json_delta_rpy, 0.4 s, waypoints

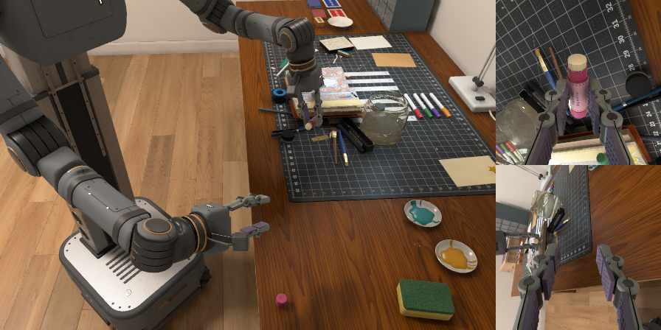R 611 19 167, 14 91 -38, 36 -40 -84, 42. L 478 390 123, 26 7 -96, -91 -32 -27, 20. Camera 928 -361 755, -49 54 -68, 74 67 0

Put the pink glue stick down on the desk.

{"right": {"position": {"x": 0.1, "y": -0.3, "z": 0.0}}, "left": {"position": {"x": -34.4, "y": 57.4, "z": -40.7}, "rotation": {"roll": 14.2, "pitch": 16.1, "yaw": -31.4}, "grip": 0.00}}
